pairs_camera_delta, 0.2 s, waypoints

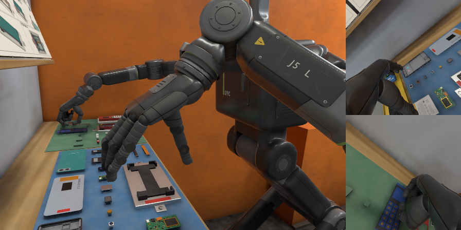R -450 49 1002, -2 97 23, -94 6 -33, 4, tips 17 33 106, 18 61 108, 6 44 75, -10 40 66, -21 39 60. L -33 72 349, -2 97 23, 95 -5 30, 96, tips 15 12 123, 21 -106 124, 4 -106 125, -13 -107 122, -28 -104 102. Base. Camera 316, 3 -97 -23

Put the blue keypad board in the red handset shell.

R: position x=+1 y=+8 z=+2 grip=-1 thumb thumb_x=+0 thumb_y=+0 thumb_z=+0 index index_x=+0 index_y=+0 index_z=+0 middle middle_x=-1 middle_y=+0 middle_z=+0 ring ring_x=+0 ring_y=+0 ring_z=+0 little little_x=+0 little_y=+0 little_z=+0 | L: position x=+0 y=+0 z=+0 | base forward=+0 left=+0 turn_left=+0.0
